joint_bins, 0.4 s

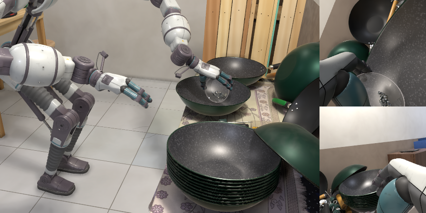R joints 10 78 -14 133 -25 -59 145, 613 -403 794, 72 26 -64, 59 -73 36, 50, tips 22 23 153, 30 94 155, 6 93 155. L joints 108 32 -111 94 6 -67 75, 852 137 641, 37 43 -82, -92 30 -26, 119, tips 22 14 151, 30 -130 153, 6 -121 155. Torso joints 345. Base. Camera 923 -1478 1347, -20 87 -46, 97 23 2

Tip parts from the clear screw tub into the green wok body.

128 128 128 128 128 128 128 108 128 128 128 128 128 128 128 128 128 128 127 127 128 127 125 126 224 128 128 128 128 128 128 128 128 128 128 128 128 128
